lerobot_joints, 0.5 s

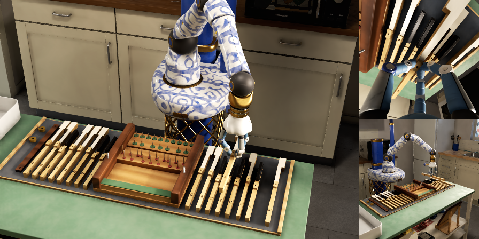R joints -39 37 -4 89 0 52 -55, 491 296 131, 5 -2 -100, 0 100 -2, 6, tips 0 -15 146, 5 8 142, -5 7 142. Torso joints 519. Base. Camera 1909 507 1197, -80 -23 -55, -27 96 1
{"j1.pos": -38.5, "j2.pos": 37.4, "j3.pos": -4.2, "j4.pos": 89.2, "j5.pos": 0.2, "j6.pos": 51.6, "j7.pos": -54.7, "grip.pos": 4, "thumb_x.pos": 0.0, "thumb_y.pos": -15.0, "thumb_z.pos": 145.8, "index_x.pos": 4.8, "index_y.pos": 7.6, "index_z.pos": 142.4, "middle_x.pos": -5.5, "middle_y.pos": 7.5, "middle_z.pos": 142.5, "t1.pos": 519.0, "forward.pos": 0.0, "left.pos": 0.0, "turn_left.pos": 0.0}

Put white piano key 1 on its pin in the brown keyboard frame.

{"j1.pos": -28.7, "j2.pos": 27.5, "j3.pos": -5.7, "j4.pos": 107.1, "j5.pos": -2.5, "j6.pos": 42.0, "j7.pos": -64.7, "grip.pos": 9, "thumb_x.pos": 0.0, "thumb_y.pos": 9.3, "thumb_z.pos": 130.7, "index_x.pos": -15.2, "index_y.pos": -8.6, "index_z.pos": 124.4, "middle_x.pos": 14.6, "middle_y.pos": -8.6, "middle_z.pos": 125.2, "t1.pos": 519.1, "forward.pos": 0.1, "left.pos": 0.0, "turn_left.pos": 0.0}
